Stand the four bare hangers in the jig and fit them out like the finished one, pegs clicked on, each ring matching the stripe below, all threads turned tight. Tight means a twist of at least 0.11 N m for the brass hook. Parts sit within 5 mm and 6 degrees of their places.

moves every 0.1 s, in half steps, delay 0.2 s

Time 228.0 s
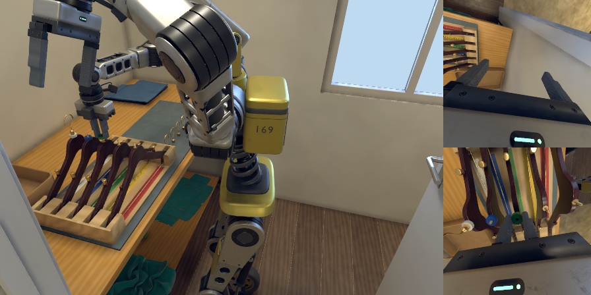C533 R399642475500600500596500471022e438590536 L429555381478592467478463410110e491530353

R500506500
hold
hold
R500500500500500500514
hold
hold
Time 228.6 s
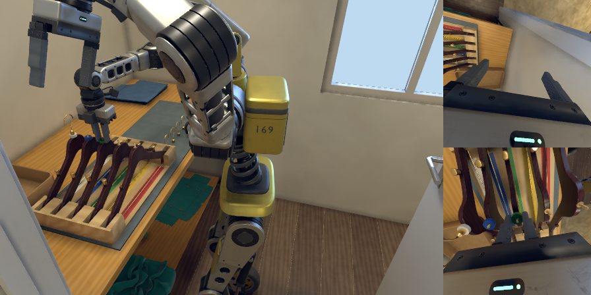C533 R399644475500600500596500471022e438591536 L429555381478592467478463410110e491530353

hold
R500488500
R500468500
R510458523
R527462560e529474557
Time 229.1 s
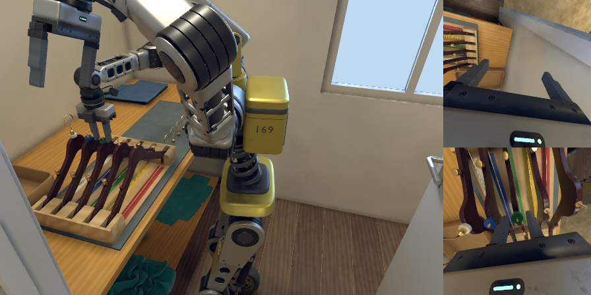C533 R399641475500600500596500471036e438590536 L429555381478592467478463410110e491530353

R540480593
R547500608
R550516610501500498500
R550524610
R550528610
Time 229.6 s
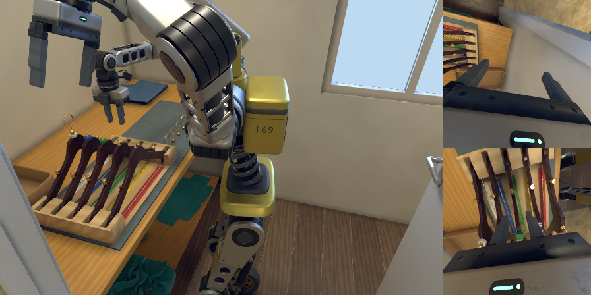C533 R410638499500600500596500471036e452588557 L429555381478592468478463410110e491531353

R550532610
R548536609
R548540609
R548540609
R549540607
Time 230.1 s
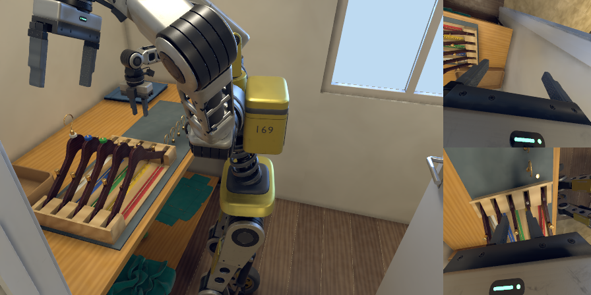C533 R424647529500600500596500471036e479593576 L429555381478592468478463410110e491531353

R548542606
R548542606
R547542608
R547542608
R548542606
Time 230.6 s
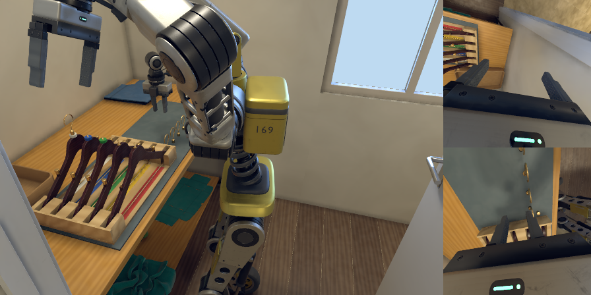C533 R438659561500600500596500471036e505593581 L429555381478592468478463410110e491531353

R548542606
R547540608
R547540608e534500495 Le502500501
R548538606
R547536608
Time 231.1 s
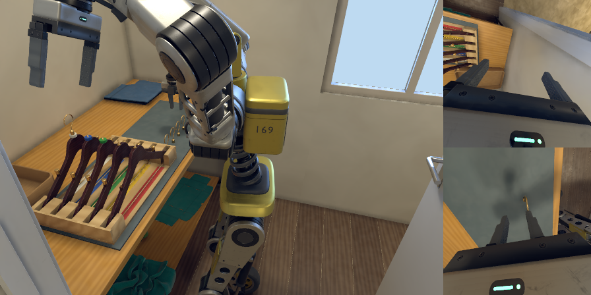C533 R450670587500600500596500471036e518591580 L429555381478592468478463410110e491531353

R548536606
R547536603500500500500
R537536583
R521538551
R509530524
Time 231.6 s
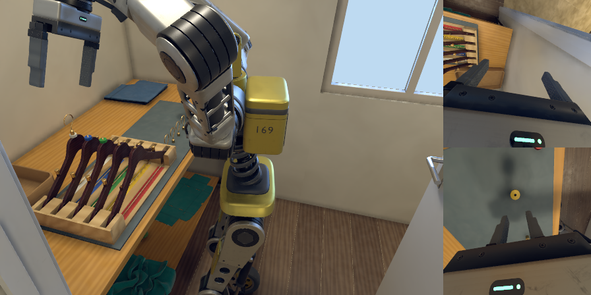C533 R463680614500600499596500470036e517592580 L429555381478592468478463410110e491531353

R502514507
hold
hold
hold
hold
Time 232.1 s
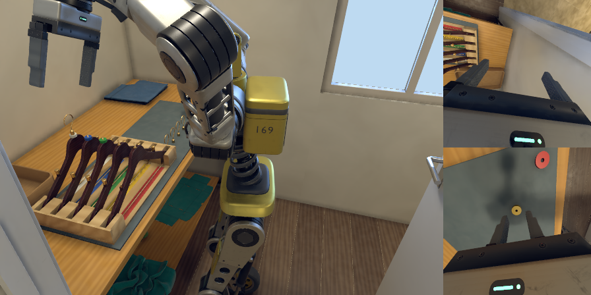C533 R464684617500600500596500470036e515593581 L429555381478592467478463410110e491531353

hold
R498500499
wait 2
R498526499
R497548500
R497552500
R500540500
R500522500
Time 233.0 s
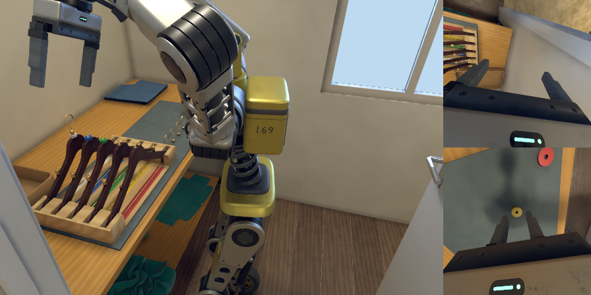C533 R464690617500600500596500471036e510595581 L429555381478592467478463410110e491531353

R500508500502500501464
R500502500
hold
hold
R500498500
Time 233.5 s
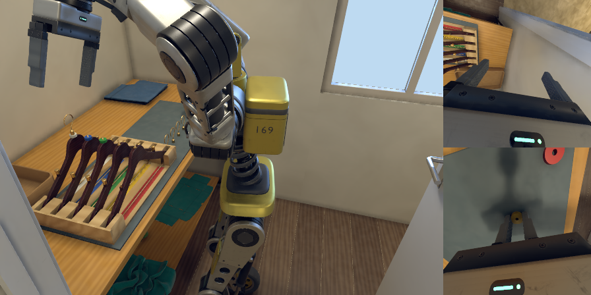C533 R464694617500600500596500471022e509596581 L429555381478592467478463410110e491531353

R498480499
R497458490
R489440464500498500500
R479432434498492499500
R469434412498482499500
R464440398500472500500e530494497
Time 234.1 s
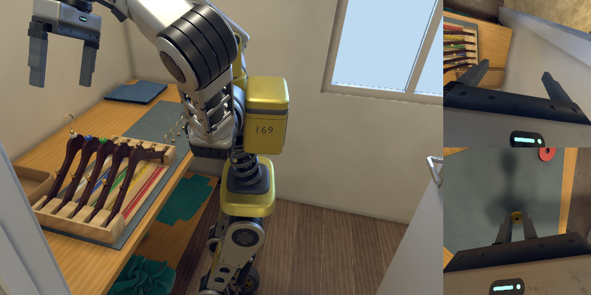C533 R461683609500600500596500473022e517592580 L429555381478592467478463410110e491531353

R465446391500466500500e517498498
R464448388498462499500e502500501
R461450388498460499500e488502503
R461452388498458499500e476506505
R464450388497460500500
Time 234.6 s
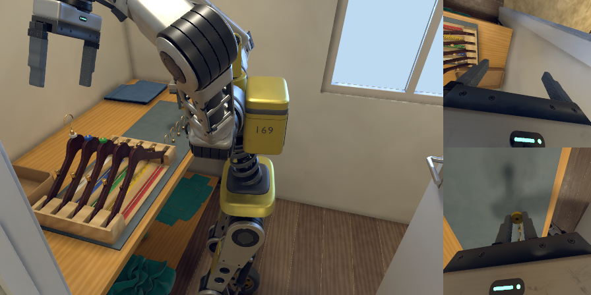C533 R452669583500600501600500501022e520591580 L429555381478592467478463410110e491530353

R464450388497460500500
R463452390500460500500
R461452388500460500500
R461452388498460499500
R463452387498460499500e402496491
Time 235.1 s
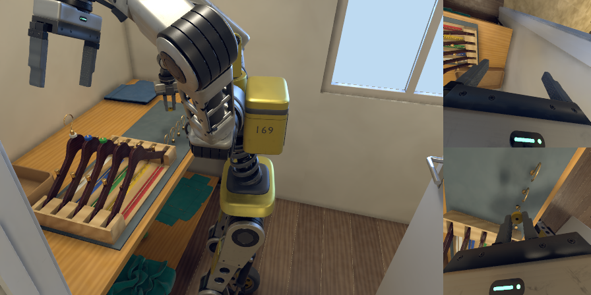C533 R442655553500600501592500538022e506593581 L429555381478592467478463410110e491531353

R464454388500460500500e395490483
R464454388500460500500e389490471
R461456388498460499500e388488459
R460458387498460499500e389482449
R462462384499460502500e393480437
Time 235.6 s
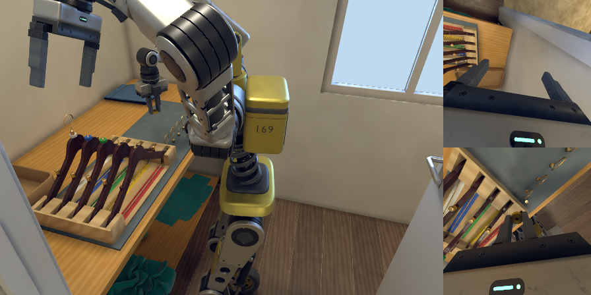C533 R432642522500600501571499570022e476591575 L429555381478592467478463410110e491530353

R462464384499460502500
R461468383500462500500
R461474383498464499500
R461484383499472502500
R465496391499482502500e441488408
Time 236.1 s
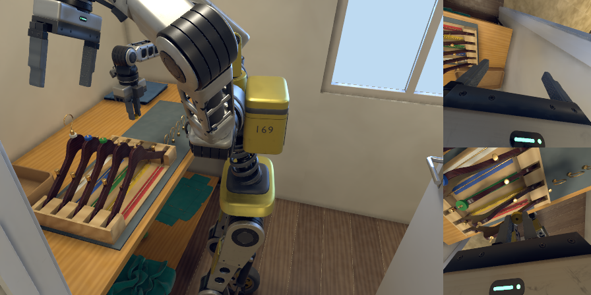C533 R421632491501600501541499591022e448586553 L429555381478592467478463410110e491530353

R475516424499490502500
R486530459
R494526485
hold
hold
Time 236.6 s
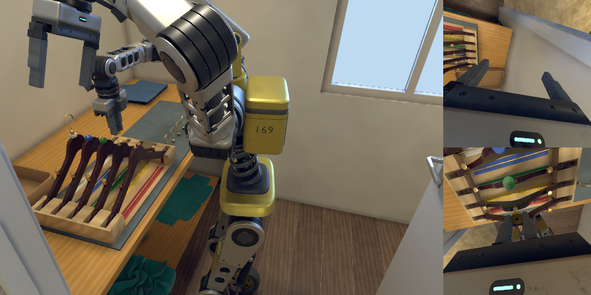C533 R414635470500600500529500596022e439586538 L429555381478592467478463410110e491530353

hold
hold
hold
R500500503
hold
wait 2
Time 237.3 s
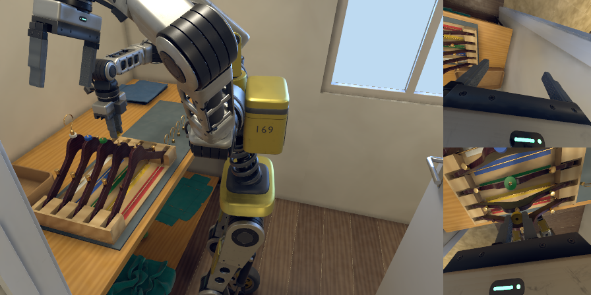C533 R414635471500600500530500596022e439586538 L429555381478592467478463410110e491530353

R501514498
R501526498
R501526498
R500522500
R502524501
R502526501
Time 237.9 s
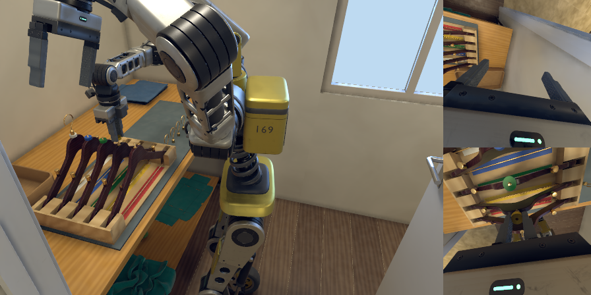C533 R414641470500600500530500596022e439589538 L429555381478592467478463410110e491530353

R500516500
hold
hold
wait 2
R500500500500500500514
hold
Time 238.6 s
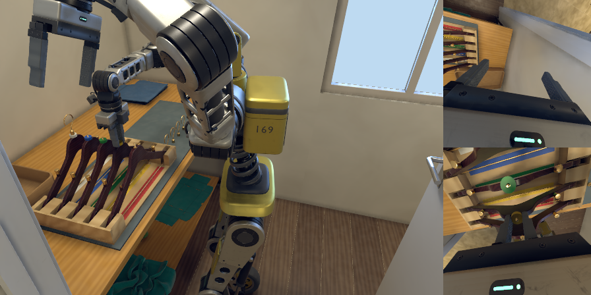C533 R414644471500600500530500596022e439591538 L429555381478592467478463410110e491530353

hold
hold
R500488500
R500466500
R509458522500504500490
